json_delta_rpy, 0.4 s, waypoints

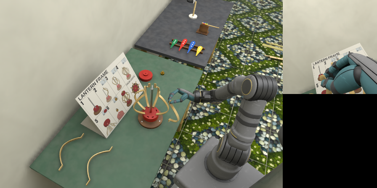R 397 -26 275, 17 96 -23, 97 -12 23, 0, tips 14 34 103, 19 46 105, 6 43 105. Base. Camera 49 503 1066, 46 -44 -77, -69 -72 0

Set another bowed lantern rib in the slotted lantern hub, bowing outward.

{"arm": {"position": {"x": 71.1, "y": 14.6, "z": 28.7}, "rotation": {"roll": 8.1, "pitch": 6.3, "yaw": -15.2}, "thumb": {"thumb_x": 3.0, "thumb_y": 26.8, "thumb_z": -14.9}, "index": {"index_x": -2.1, "index_y": -13.1, "index_z": -6.2}, "middle": {"middle_x": -2.6, "middle_y": -13.8, "middle_z": -8.6}}, "base": {"forward": -0.1, "left": 0.1, "turn_left": 0.0}}
